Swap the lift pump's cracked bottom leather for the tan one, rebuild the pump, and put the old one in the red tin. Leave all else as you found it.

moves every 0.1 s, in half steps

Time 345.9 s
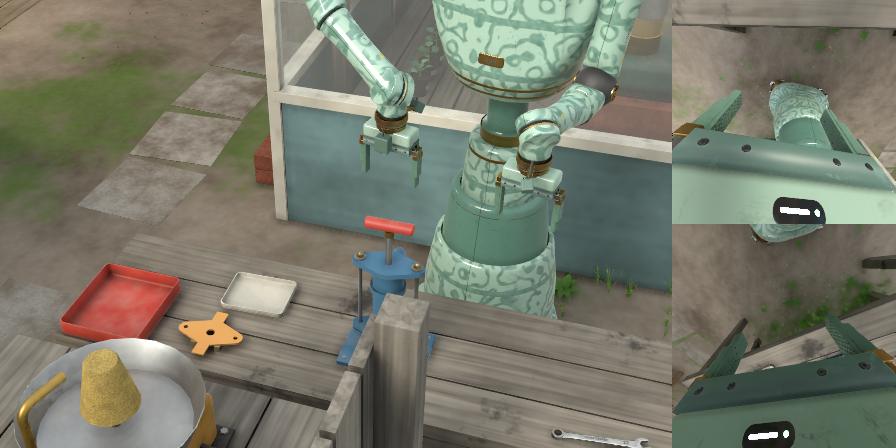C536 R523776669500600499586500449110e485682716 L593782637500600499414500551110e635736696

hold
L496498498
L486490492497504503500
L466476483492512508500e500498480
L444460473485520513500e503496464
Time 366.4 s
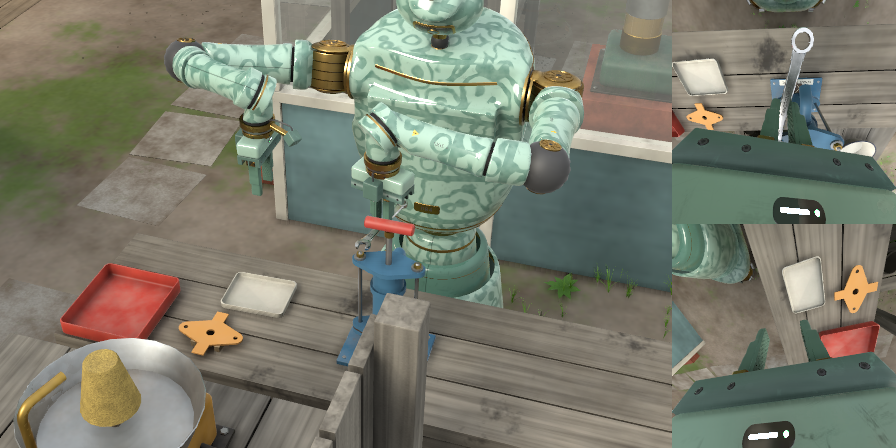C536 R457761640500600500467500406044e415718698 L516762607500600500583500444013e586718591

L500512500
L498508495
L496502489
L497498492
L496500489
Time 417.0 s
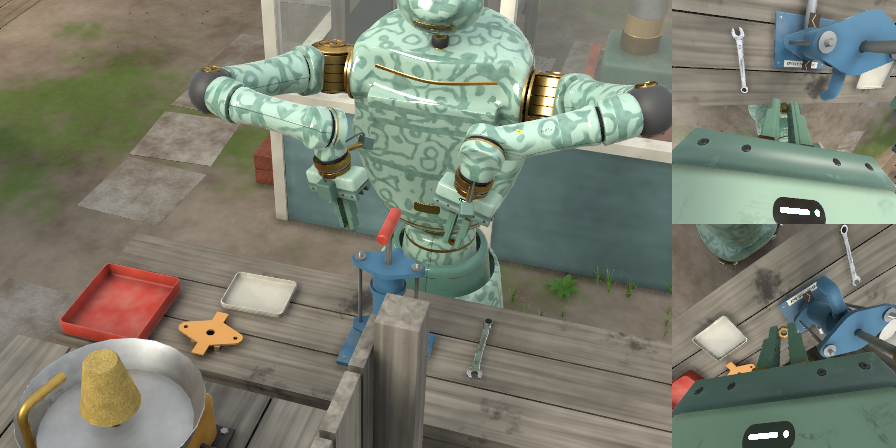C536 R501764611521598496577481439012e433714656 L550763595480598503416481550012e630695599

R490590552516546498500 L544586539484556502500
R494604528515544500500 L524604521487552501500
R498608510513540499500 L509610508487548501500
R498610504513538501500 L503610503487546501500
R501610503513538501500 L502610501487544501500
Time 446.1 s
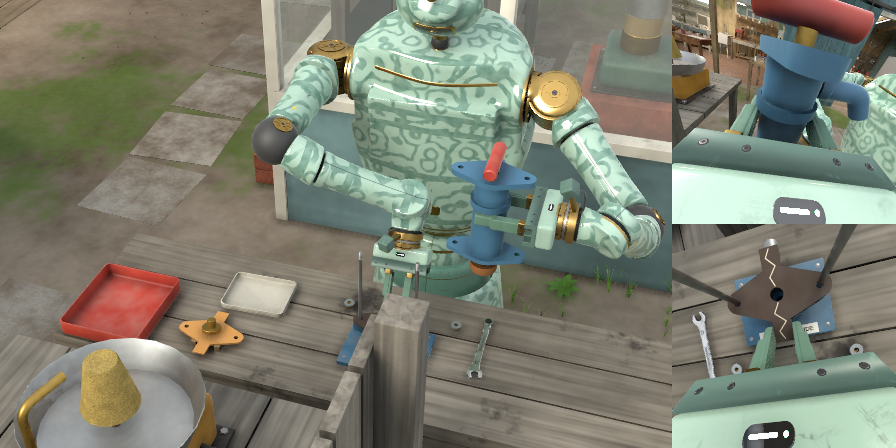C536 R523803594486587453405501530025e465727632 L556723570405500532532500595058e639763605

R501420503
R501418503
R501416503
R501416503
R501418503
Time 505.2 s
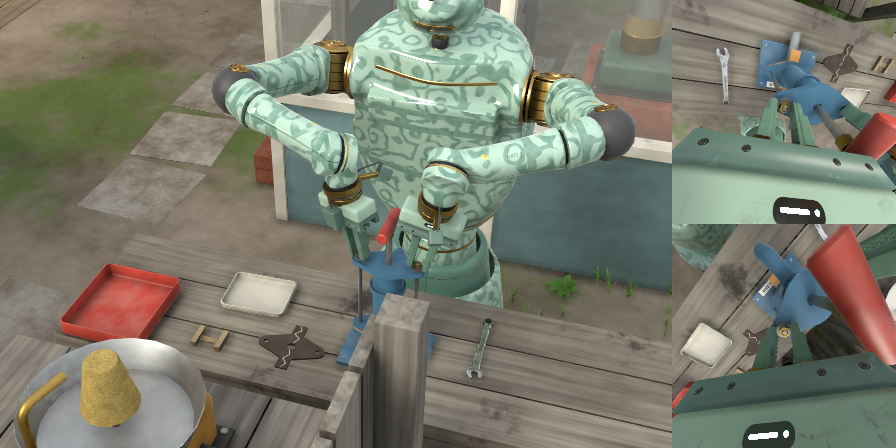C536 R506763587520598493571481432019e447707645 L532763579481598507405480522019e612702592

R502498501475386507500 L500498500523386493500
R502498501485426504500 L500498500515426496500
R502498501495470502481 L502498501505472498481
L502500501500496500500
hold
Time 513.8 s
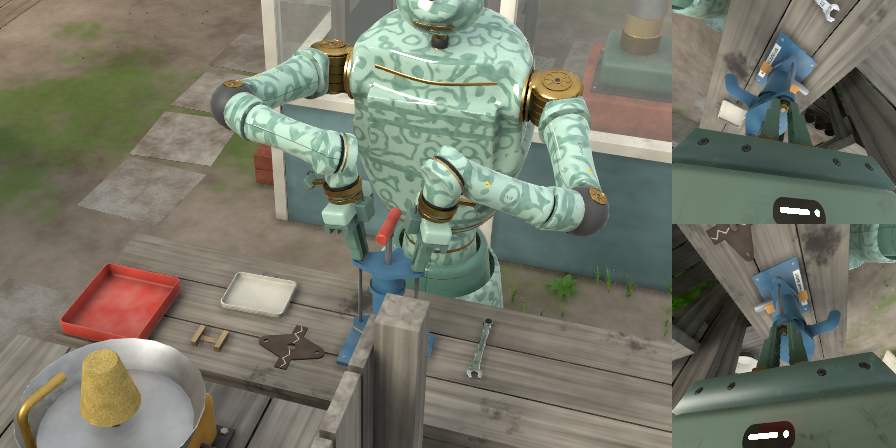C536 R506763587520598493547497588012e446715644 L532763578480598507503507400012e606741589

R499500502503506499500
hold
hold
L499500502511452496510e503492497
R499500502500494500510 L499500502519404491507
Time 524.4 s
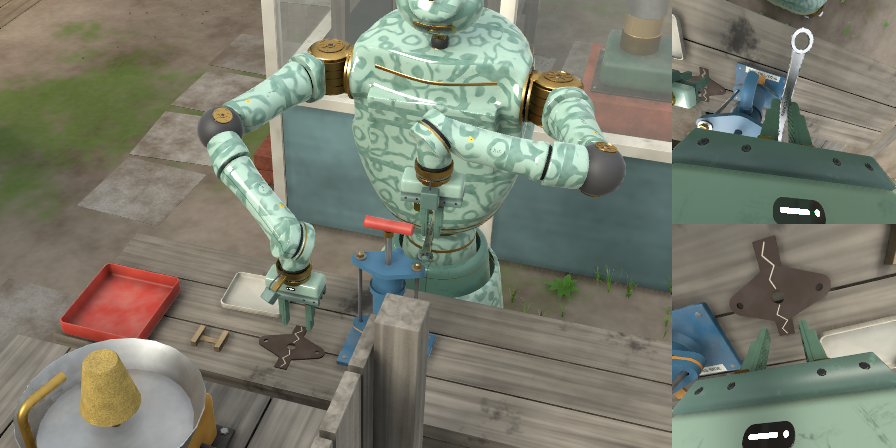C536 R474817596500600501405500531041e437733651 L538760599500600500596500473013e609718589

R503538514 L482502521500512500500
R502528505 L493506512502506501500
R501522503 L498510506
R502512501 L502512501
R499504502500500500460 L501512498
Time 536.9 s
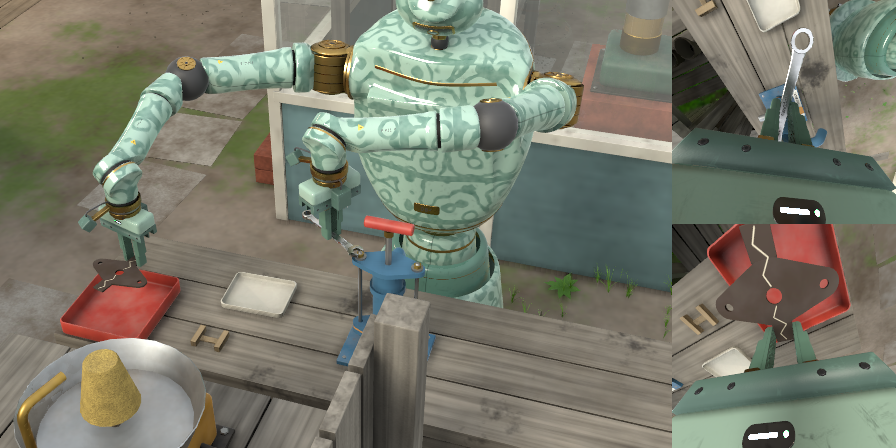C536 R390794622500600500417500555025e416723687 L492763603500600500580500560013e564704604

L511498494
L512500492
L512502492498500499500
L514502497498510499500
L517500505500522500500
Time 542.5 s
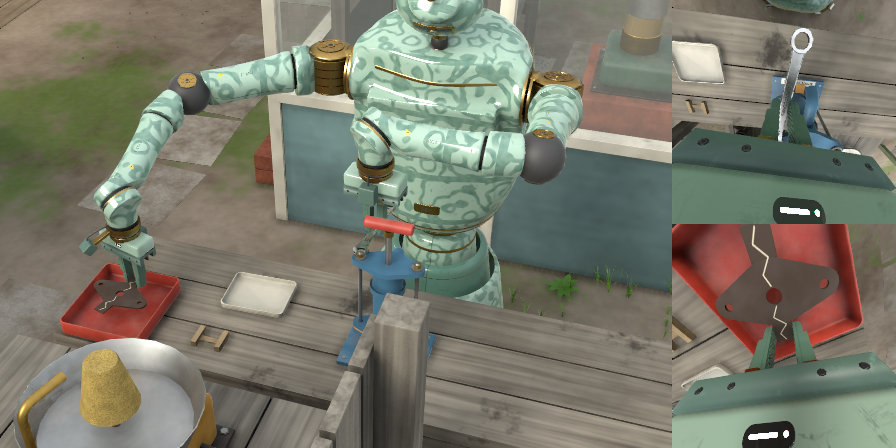C536 R387812624501600501417500555025e417731684 L513762607500600500590500457013e584713592

R499556502 L503472514
R501536503 L505476509
R502516501 L518484510500494500500
R500504500500500500510 L540492513500486500500
L571494518501476498500
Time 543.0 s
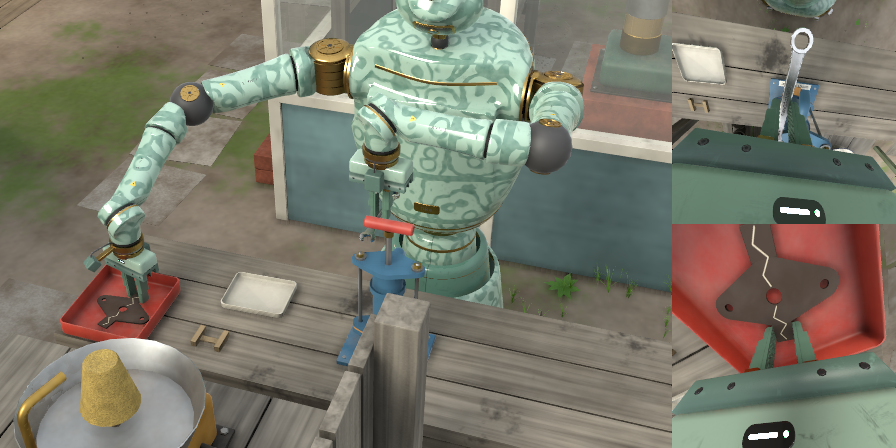C536 R387821624500600500417500555035e418736682 L517758610499600500592501461013e587708593

R502496501 L595494517501468498500
R502482501 L607494499501462498500
R500464500 L610496474501458498500
R502444501 L602496446501458498500
R506428502 L594500430501460498500
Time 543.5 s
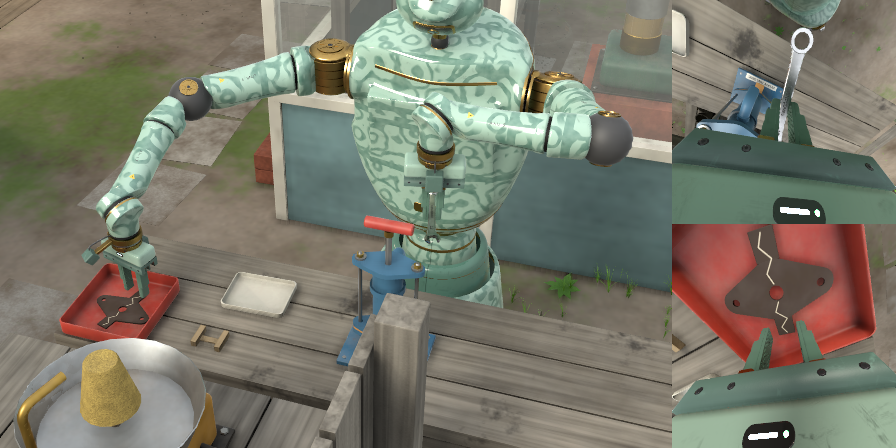C536 R387814624501600500417500555035e417732684 L543757606499600500600501493013e614704592

R512412507 L590502424501462498500
R519402511 L593504427499462497500
R525398513 L595502428499462497500
R525400513 L597504429498462499500
R519422511 L595506428498460499500
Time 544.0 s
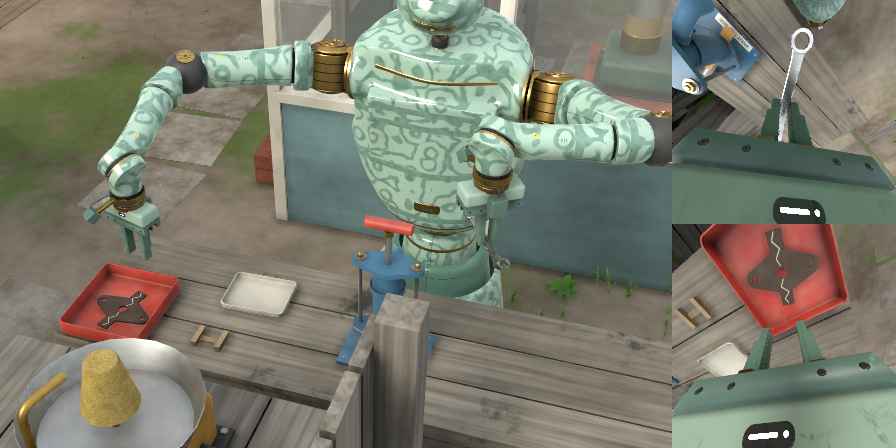C536 R392790626500600500417500555035e415722694 L566758587499600501596500527013e638708597

R514448508 L593512427499460497500
R507476505 L588520423501460498500
R502492501 L583532420501460498500
L572546420498458499500
L563556421496458498500
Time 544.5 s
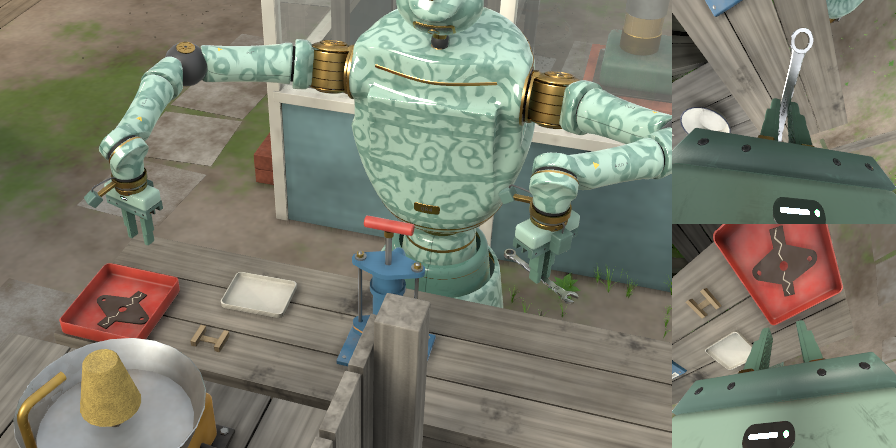C536 R394783627500600500417500555035e415719696 L587764568500600501581500559013e650715603

L554566421498460499500
L550572421498460499500
L546576420498460499500e486526487
L545576421499462497500
R501498503 L545574421498462499500
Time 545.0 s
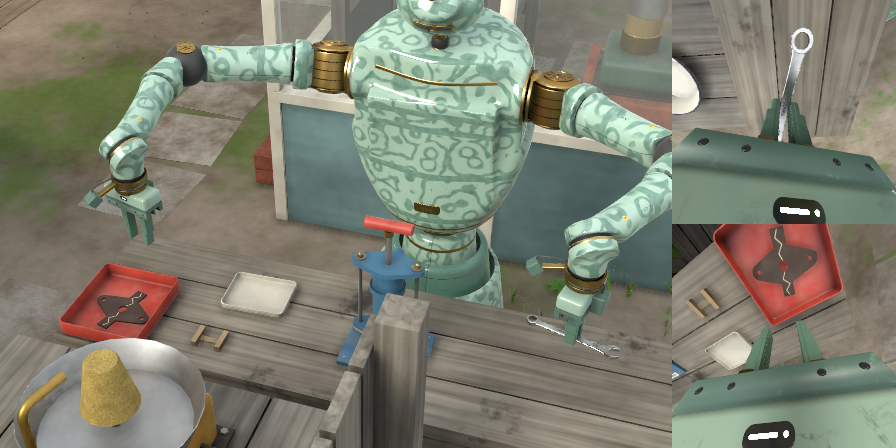C536 R394783627500600500417500555035e415719696 L600783547500600501555499584013e648723600

L545574421496460498500
L545574421496460498500
L542576423496462498500
L534586436498468499500
L527594453498476499500
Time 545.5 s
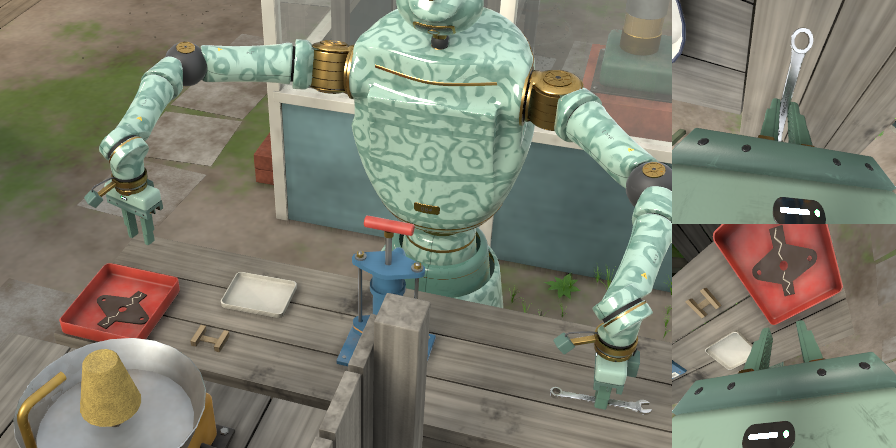C536 R394783627500600500417500555035e415719696 L611803528500600501524499597013e635734594

L516592474
L506580492496496498500
L500558500
L500536500
L500516500
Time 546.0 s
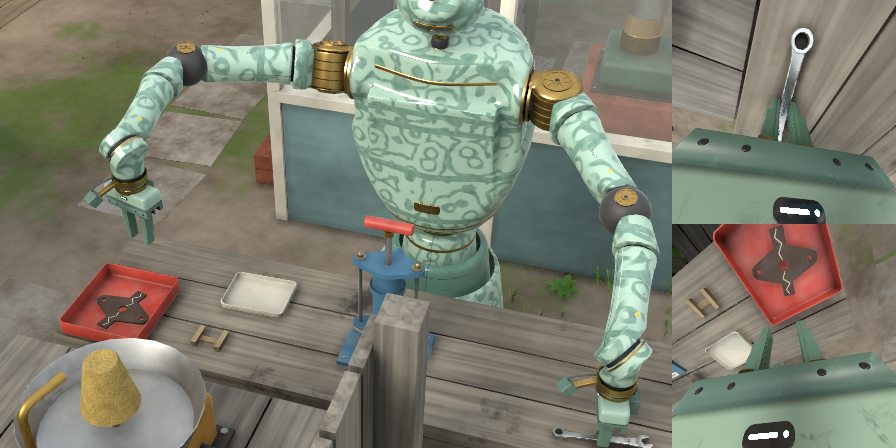C536 R394783627500600500417500555035e415719696 L612821525500600500519500598013e626745592

hold
L499502502
hold
L499502502501500498521
hold
L500502500500500500500
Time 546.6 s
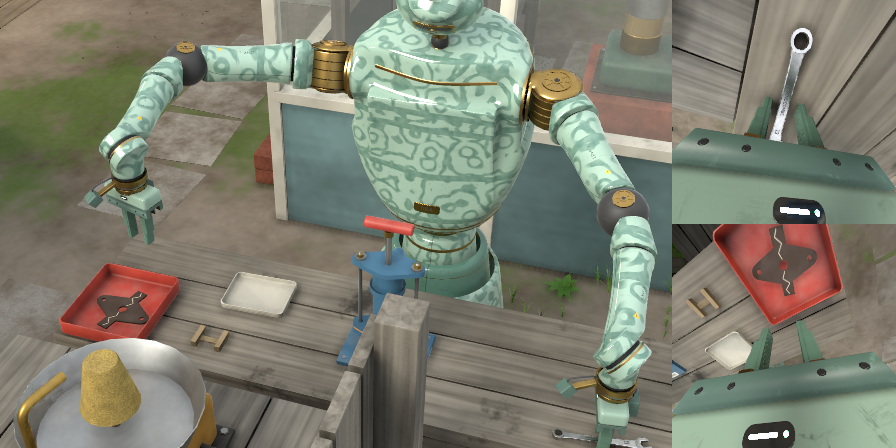C536 R394783627500600500417500555035e415719696 L612821525500600500518500598033e626745592

hold
L500498500
L500484500
L500464500
L507432505e536454503
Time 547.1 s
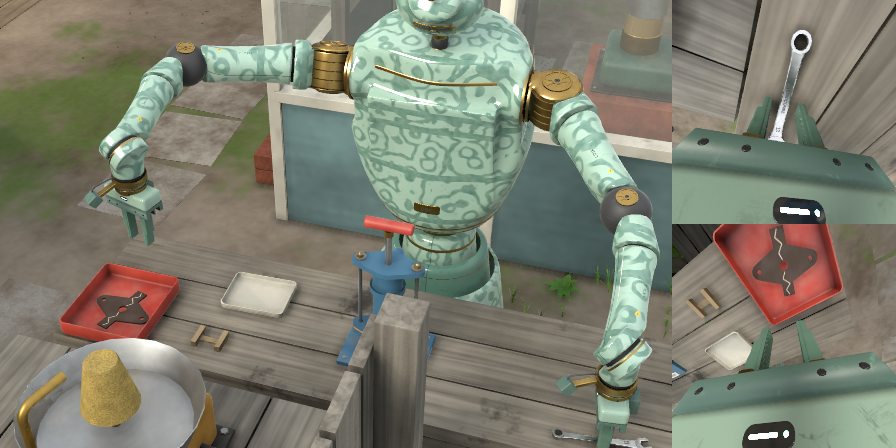C536 R394783627500600500417500555035e415719696 L612818525500600500519500598034e627743592

L512408512e551438507
L525398524
L533402534
L543406543
L544414543
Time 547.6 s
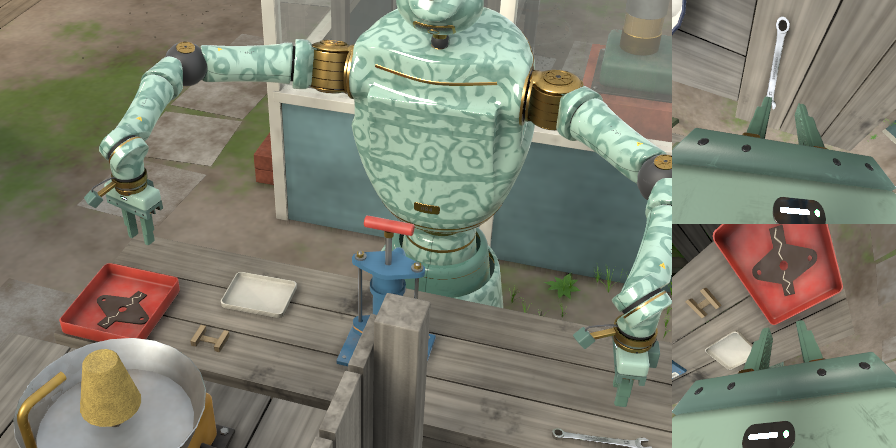C536 R394783627501600500417500555035e415719696 L619795531500600499519501598034e645729598

L535432535
L524456526
L511478514
hold
hold
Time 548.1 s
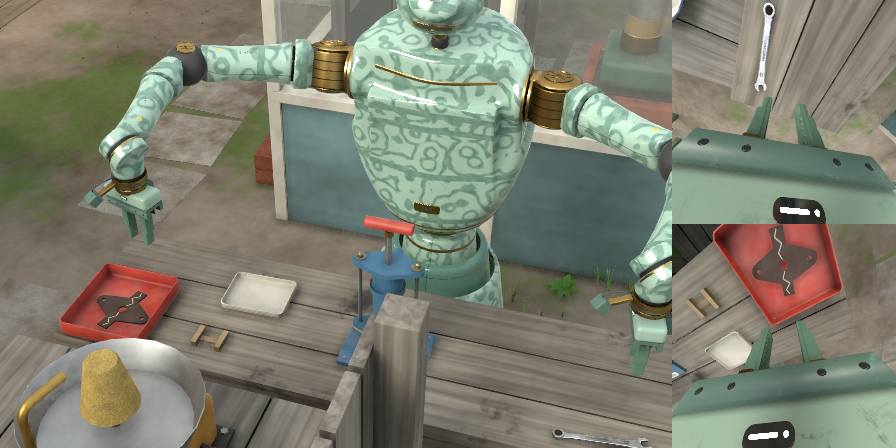C536 R394783627500600500417500555035e415719696 L624784536500600500519500598034e652725603

hold
hold
hold
hold
hold
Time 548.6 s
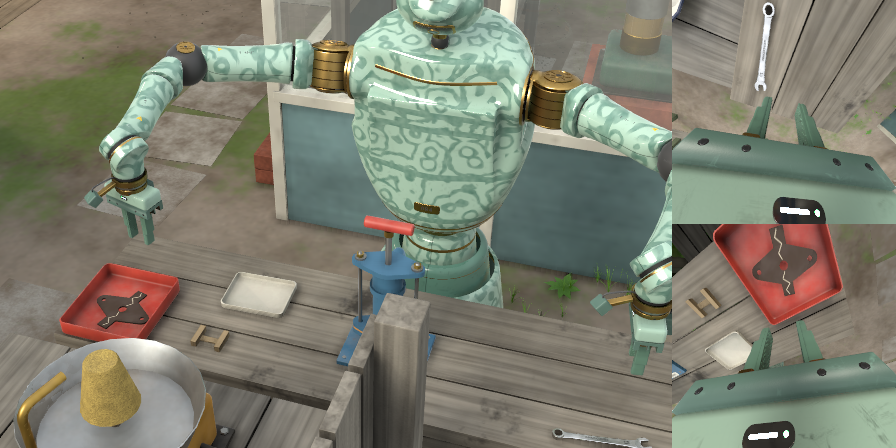C536 R394783627500600500417500555035e415719696 L624784536500600500519500598034e652725603

hold
hold
hold
hold
hold
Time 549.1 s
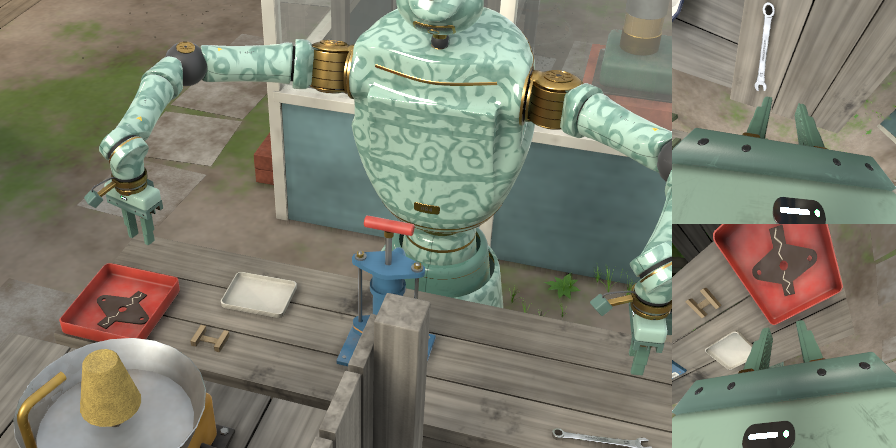C536 R394783627500600500417500555035e415719696 L624784536500600500519500598034e652725603

done
